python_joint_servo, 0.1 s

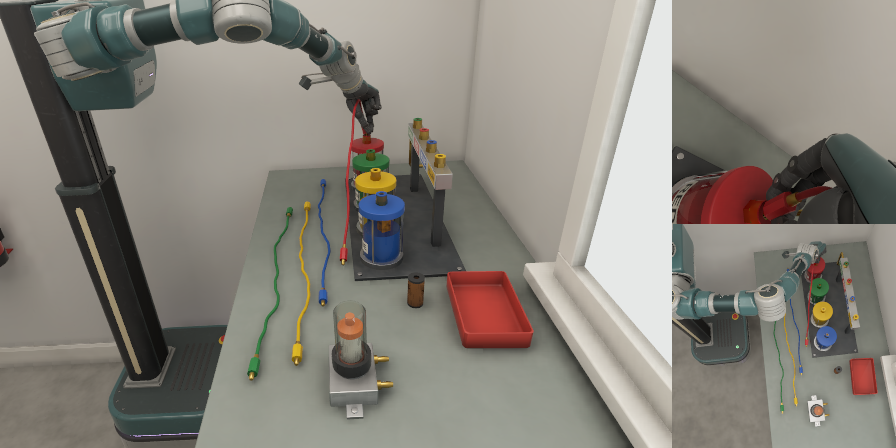R joints 101 13 -122 80 94 -28 -12, 630 94 976, 30 -14 -94, 27 96 -6, 0, tips 10 38 123, 24 58 126, 5 47 123, -10 43 56, -22 42 51. Torso joints 748. Base. Camera 539 -1080 1356, 0 87 -49, 100 -2 -5
arm.servo_j([1.771, 0.220, -2.122, 1.388, 1.646, -0.481, -0.205])
arm.gripper.move(0.000)
arm.move_thumb(0.010, 0.038, 0.123)
arm.move_index(0.024, 0.058, 0.126)
arm.move_middle(0.005, 0.047, 0.123)
arm.move_ring(-0.010, 0.043, 0.056)
arm.move_little(-0.022, 0.042, 0.051)
torso.move(0.748)
base.move(0.000, 0.000, 0.000)

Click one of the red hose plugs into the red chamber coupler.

arm.servo_j([1.810, 0.225, -2.204, 1.493, 1.241, -0.377, 0.165])
arm.move_thumb(0.017, 0.053, 0.118)
arm.move_index(0.021, 0.045, 0.122)
arm.move_middle(0.005, 0.044, 0.121)
arm.move_ring(-0.010, 0.044, 0.056)
